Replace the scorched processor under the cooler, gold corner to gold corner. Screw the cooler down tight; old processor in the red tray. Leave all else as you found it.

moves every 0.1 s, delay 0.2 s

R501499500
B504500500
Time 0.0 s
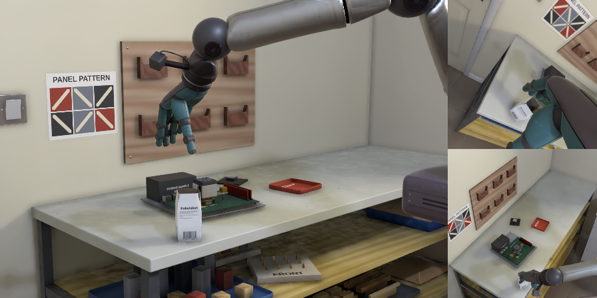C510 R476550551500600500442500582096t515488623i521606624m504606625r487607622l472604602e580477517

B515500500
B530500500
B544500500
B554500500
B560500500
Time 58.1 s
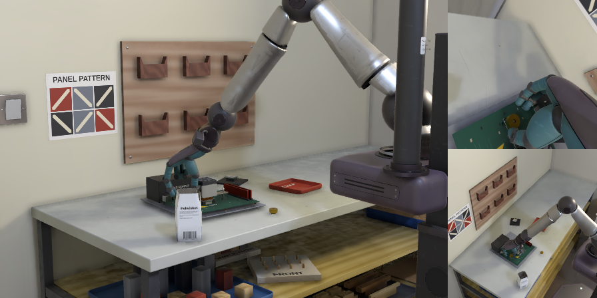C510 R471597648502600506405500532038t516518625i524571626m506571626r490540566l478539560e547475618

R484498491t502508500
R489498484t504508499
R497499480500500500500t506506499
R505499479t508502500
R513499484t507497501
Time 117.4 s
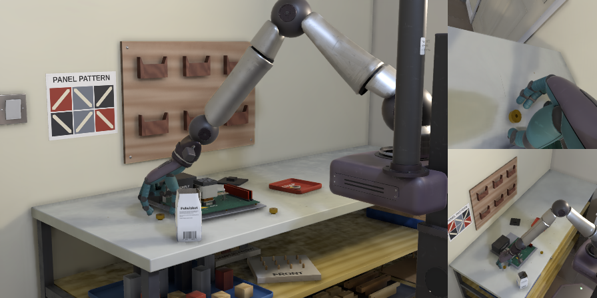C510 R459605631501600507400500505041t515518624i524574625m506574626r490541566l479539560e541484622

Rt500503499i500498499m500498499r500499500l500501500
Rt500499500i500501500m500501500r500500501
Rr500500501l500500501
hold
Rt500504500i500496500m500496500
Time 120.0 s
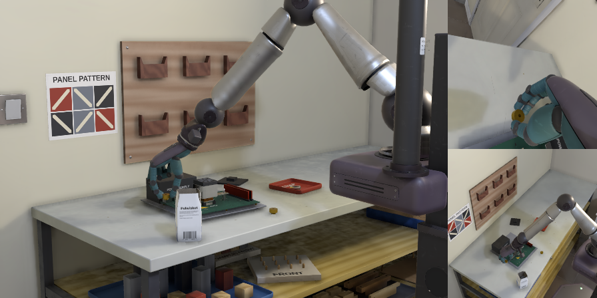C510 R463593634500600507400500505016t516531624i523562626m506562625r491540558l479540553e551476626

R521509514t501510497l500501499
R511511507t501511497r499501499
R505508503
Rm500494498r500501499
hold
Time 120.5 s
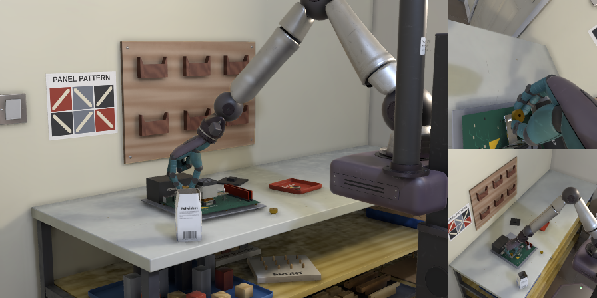C510 R474592642500600507400500505015t516531624i524561625m506562625r490542556l478542551e560473634

Ri499494498m500494497r500501500
Rt501512497
hold
R501500499
R501502499
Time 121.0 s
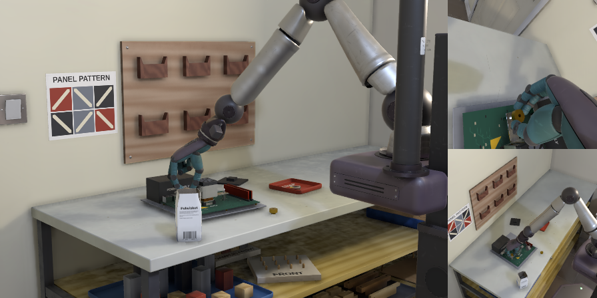C510 R475593643500600507400500505015t516531624i524561625m507562625r490543556l478542551e559474634

R501504499
R501506500
R501507500500501500500
R501506500500505500500
R501505499500511500500
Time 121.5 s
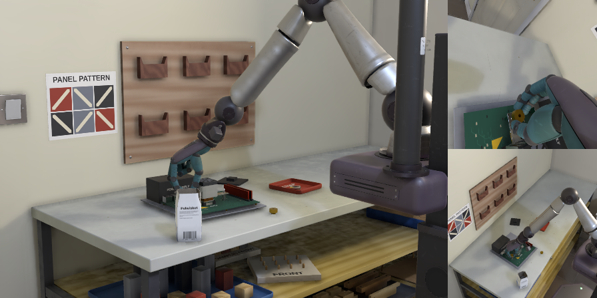C510 R475594643501600507400500505015t516531624i524561625m507562625r490543556l478542551e558474634

R501503499500517500500
R501501499501521500500
R501500500501522500500
R501499500501521500500
R501499500500516501500
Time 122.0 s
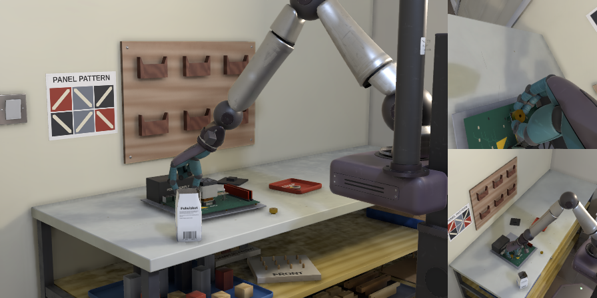C510 R475597643502600506401500517015t515532624i524561625m507562625r490543556l478542551e551473622

hold
hold
Rt503510497i499497499m499494498
Rt503508498i499498500m499495499
hold
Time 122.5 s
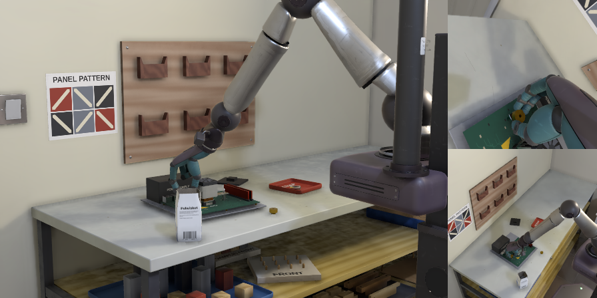C510 R474597643502600506408500539015t515532624i524560625m507562625r490543556l478542551e546473607

Rt501504499i500498500m500498499
Rt499500500i500499500m501500500
Rt499498500i500501499m501502499
Rt499496500i500504499m500504500
Rt500492500i500509500m500509500r500499502l500499501
Rr500498504l501498505
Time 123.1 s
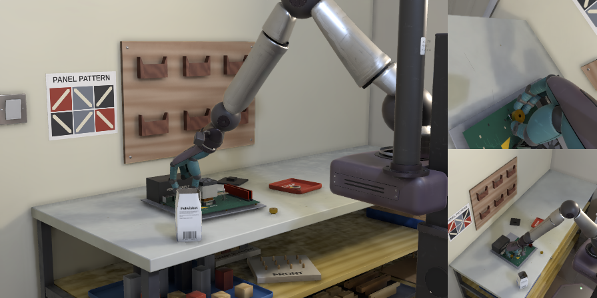C510 R474597643502600506408500539017t515530624i524562625m507563625r490543556l478542551e545473606

Rm500505500r500499503l500499503
Rt500499500i500502500r500499506l501498505
Rl501499504
Rr500499505l501499504
R502499500500498500500r500500502
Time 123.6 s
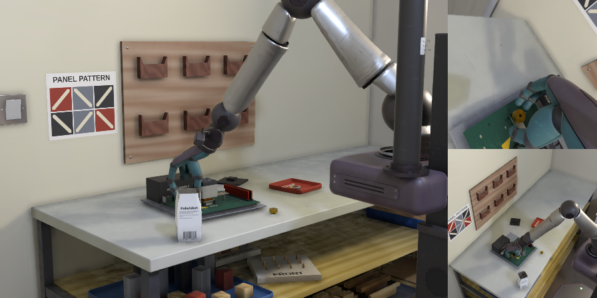C510 R474597643502600506408500539034t515522624i524571625m507572625r490541560l478540555e545473606

R502500500500496500500r500500502
R503500500500494500500
R502500499500492500500
R502499499500493500500
R501499499
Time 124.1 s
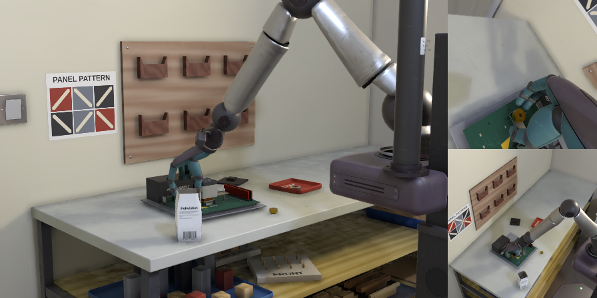C510 R475597643502600506407500536034t515522624i524571625m507572625r490540566l479539559e546473609

hold
hold
hold
hold
R496499502
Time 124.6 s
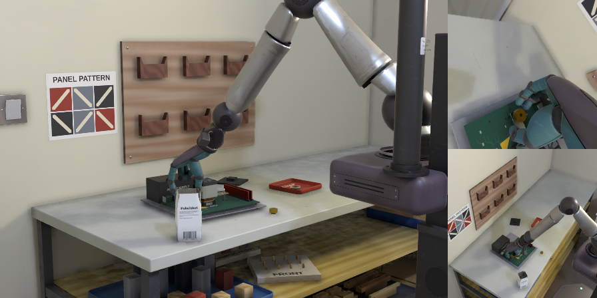C510 R475597642502600507405500530034t515522624i524571625m507572625r490540566l479539559e548473613

R491499503
R488500499
R488500494
R486499493
R483499497
R483499504
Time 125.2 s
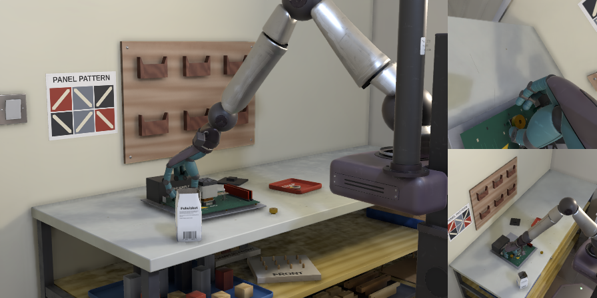C510 R471597642502600506405500531036t515520625i524571625m507572625r490540566l479539559e546474613

R485499511t500506499
R492499517t499507499
R500499520t497507499
R510499519t494505499
R518499513t493500499
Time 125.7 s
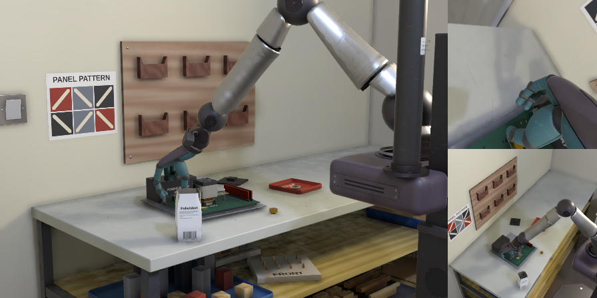C510 R465597642502600506405500531037t519520625i524571625m507572625r490540566l479539559e544477615

R522500504t494497500
R521500495t496493501
R517500488t498491502
R510500483t500490502
R502500482t503492501
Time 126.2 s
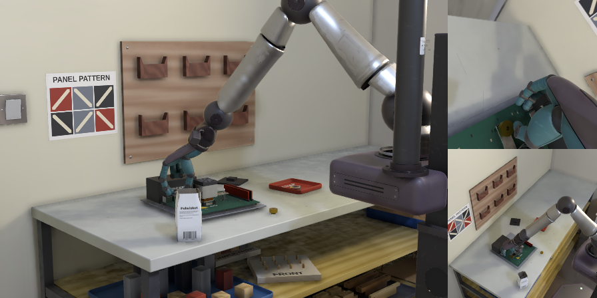C510 R470597648502600507405500531027t512530622i524571625m507572625r490540566l479539559e547476618

R494499483t505495501
R489499488t506498501
R485499495t506501500
R484499503t505504500
R486499510t503507500
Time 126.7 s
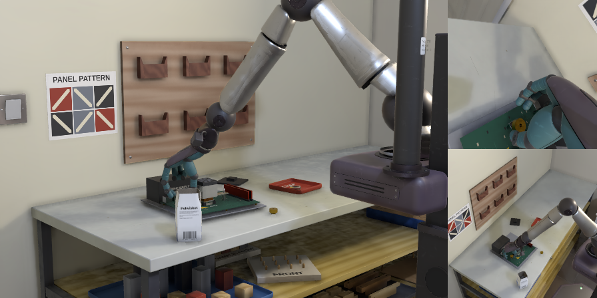C510 R470597642502600507405500530040t512516625i524571625m507572625r490540566l479539559e546475613

R493499517t501508499
R501499520t499508499
R510499519t495507499
R517499514t491504500
R521499505t490499500
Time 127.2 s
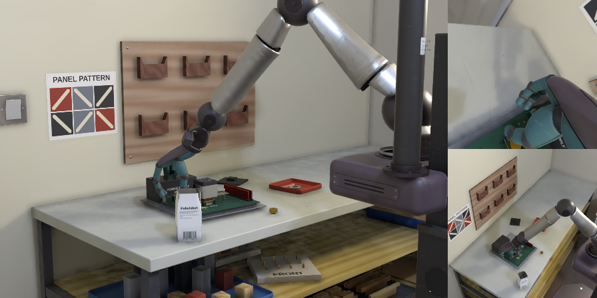C510 R465597644502600506405500531037t523520625i524571625m507572625r490540566l479539559e544477616

R522500496t492494501
R517501488t495491501
R512501484t499489502
R507501486t502490501
Rt505493501
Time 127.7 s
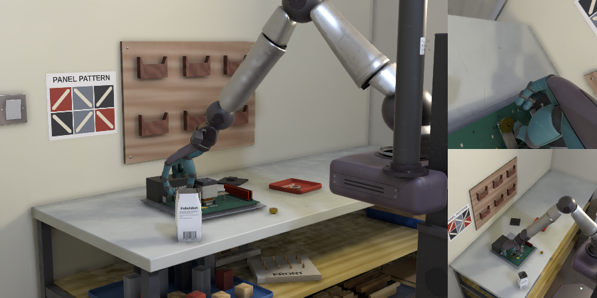C510 R471597647502600507405500531028t511529623i524571625m507572625r490540566l479539559e547475618

Rt506497501
Rt504501500
Rt502503500
hold
R500499497t500503500
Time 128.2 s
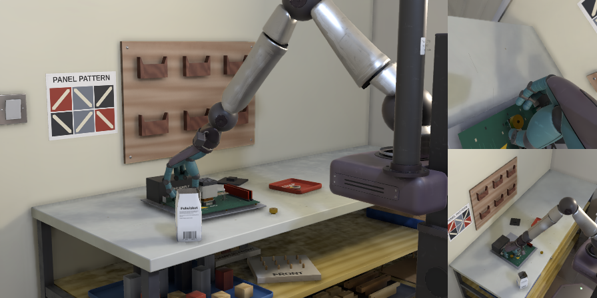C510 R472597643502600506405500531037t515519625i524571625m507572625r490540566l479539559e547474614

R495499493
R490499491
R486499494t501503499
R484499499
R484499507t502506499
R488499513t500508499
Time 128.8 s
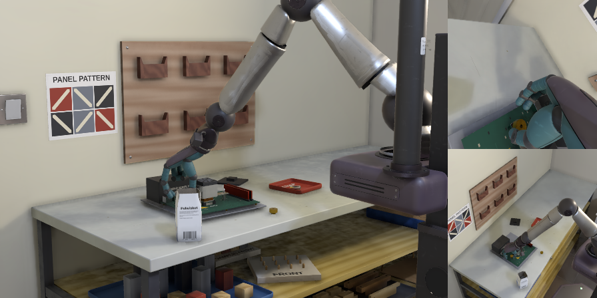C510 R470597641502600506405500530038t514518625i524571625m507572625r490540566l479539559e545475612

R495498519
R503498519t496506499
R512499517t494502500
R518499510t494499500
R521500502t495496501
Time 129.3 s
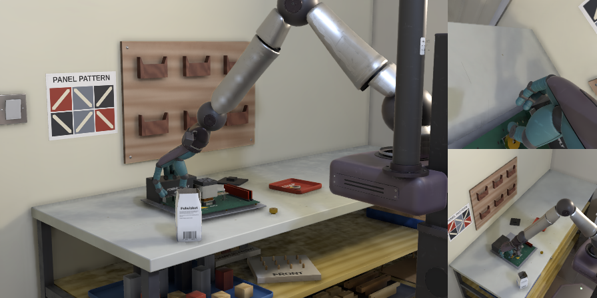C510 R465597645502600506405500531029t519527623i524571625m507572625r490540566l479539559e544477616

R519500494t496493501
R515500487t499491502
R508500483t501490502
R501500482t503492501
R493499484t505495501
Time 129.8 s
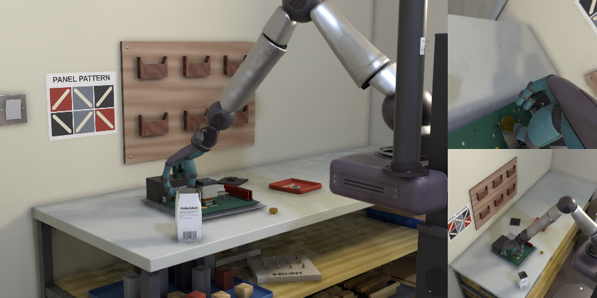C510 R471597647502600507405500531029t510527623i524571625m507572625r490540566l479539559e547475617

R487499489t506498500
R485499497t506501500
R484499504t503503500
R488499511t502506500
R493499516t500507499
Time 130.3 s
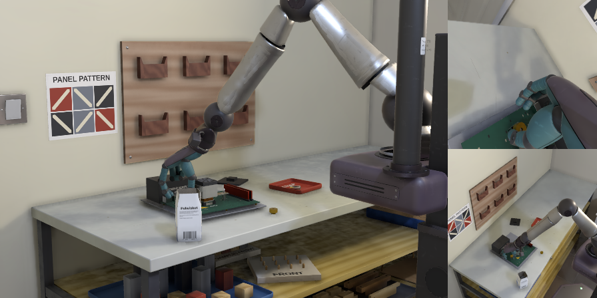C510 R469597641502600506405500530041t515516625i524571625m507572625r490540566l479539559e545475612

R501499519t498508499
R509499518t494507499
R515499517t491505500
R517500514t489499500
R518500507t492495501
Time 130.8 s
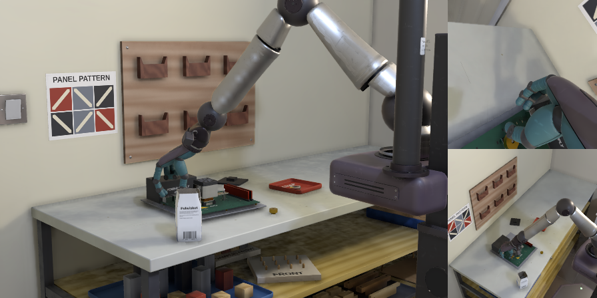C510 R465597646502600506405500531030t523526624i524571625m507572625r490540566l479539559e545477617

R519500499t494493501
R518499489t501496500
R517501480
R513501478t504499500
R508500484
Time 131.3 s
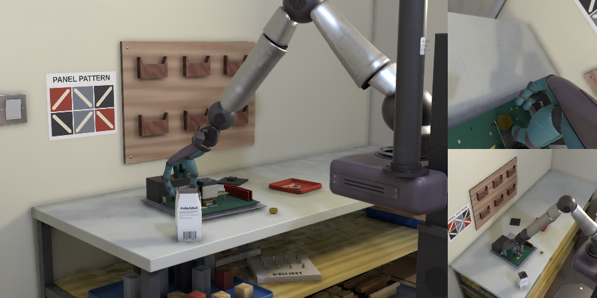C510 R472597648502600506405500531033t511524624i524571625m507572625r490540566l479539559e548475619

hold
R503500498
hold
hold
hold
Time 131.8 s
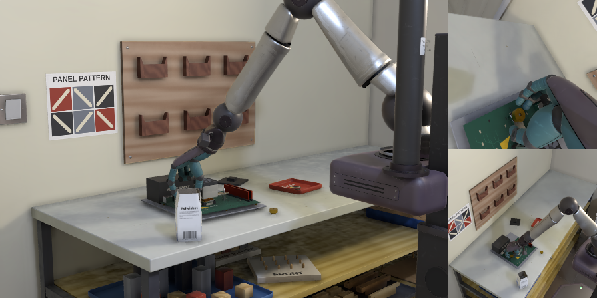C510 R475598643502600506405500531034t515522624i524571625m507572625r490540566l479539559e548473614

hold
R501493500
R502486500
R504473500500501500500
R510463500500503500500
R524460500500508500500
R540463500499513501500
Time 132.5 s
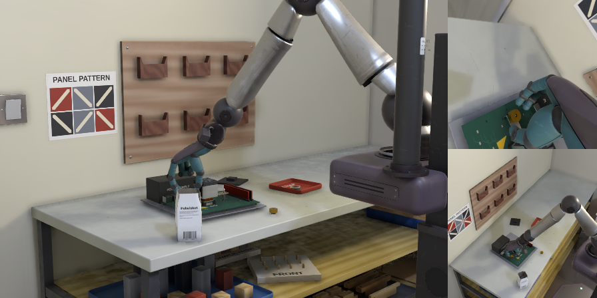C510 R475593643502600507405500531034t515522624i524571625m507572625r490540566l479539559e550471614

R554474501498518501500
R563486502498521501500
R567498503498523501500
R568506502498524501500
R568512502498524501500
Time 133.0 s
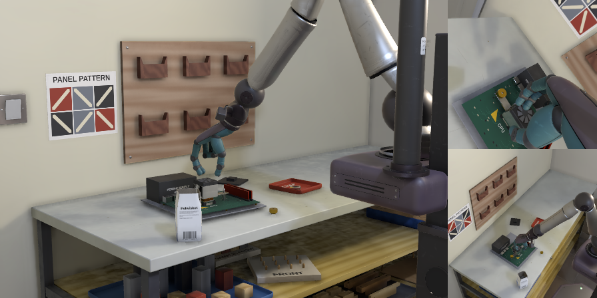C510 R492582643502600504413500550034t515523624i524571625m507572625r490540566l479539559e562461603

R568518502498523501500e496503467
R566522503499522501500e489507473
R564525503499521501500e482511480
R555530502499519501500e473516490
R544534502499515501500
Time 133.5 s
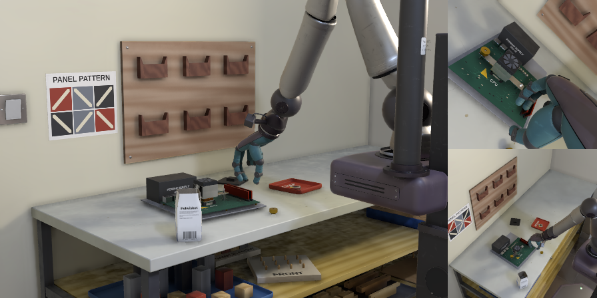C510 R519588644501600501433500574034t515523624i524571625m507572625r490540566l479539559e563460589

R528533501
R516527500500505500500
R507516500
hold
hold
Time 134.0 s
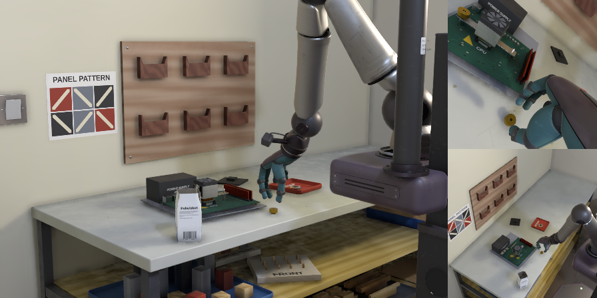C510 R532599644500600500446500584034t515523624i524571625m507572625r490540566l479539559e552467588

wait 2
R501502500
R501506500
R501511500
R501515500
R501515500
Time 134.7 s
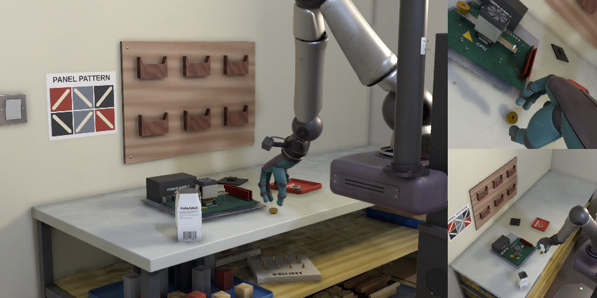C510 R533602644500600500447500585034t515523624i524571625m507572625r490540566l479539559e548469589

R501513500
hold
hold
hold
hold
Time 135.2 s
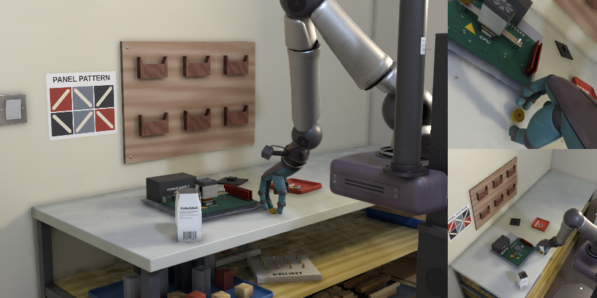C510 R533607644500600500446500584034t515523624i524571625m507572625r490540566l479539559e543475590

Rt500504500i500496500m500495500
hold
Rt500504500i500496500m500495500
Rt500504500i500496500m500495500
Ri500496500m500495500
Rt500504500i500496500m500495500
